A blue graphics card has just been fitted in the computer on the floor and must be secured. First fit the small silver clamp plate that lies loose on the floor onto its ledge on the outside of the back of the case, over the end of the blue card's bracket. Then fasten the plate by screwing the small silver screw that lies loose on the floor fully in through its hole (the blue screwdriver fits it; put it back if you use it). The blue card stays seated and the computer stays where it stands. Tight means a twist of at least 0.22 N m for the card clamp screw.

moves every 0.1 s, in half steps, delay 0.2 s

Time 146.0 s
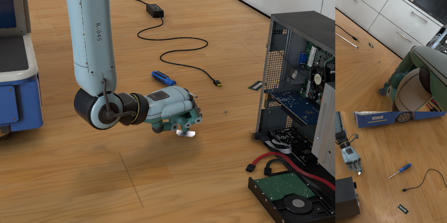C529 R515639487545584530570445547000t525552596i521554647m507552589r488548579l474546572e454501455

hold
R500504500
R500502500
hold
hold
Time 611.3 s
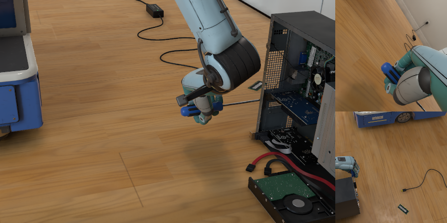C529 R524629478519595526458484589000t519555644i524565648m505560647r485562645l467572631e465493452

Rr500499500
hold
Rt504521490
Rr500500499
hold
Rr500499500
R502498501r500499500
hold
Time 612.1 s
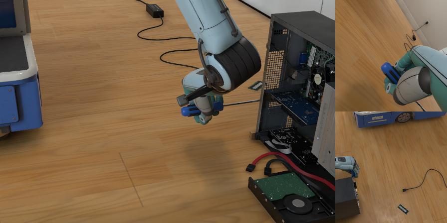C529 R524629478519595526458484589000t519555644i524565648m505560647r485562646l467572631e465493453

hold
hold
R502498501
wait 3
R503500499
hold
hold
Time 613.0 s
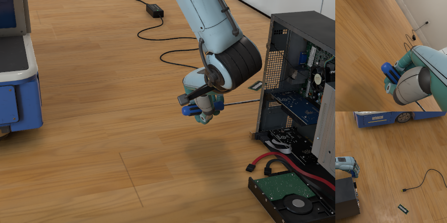C529 R524629478519595526458484589000t519555644i524565648m505560647r485562646l467572631e465493453

Rt504521489
Rr499500500
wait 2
R502498501r500501500
R503498502
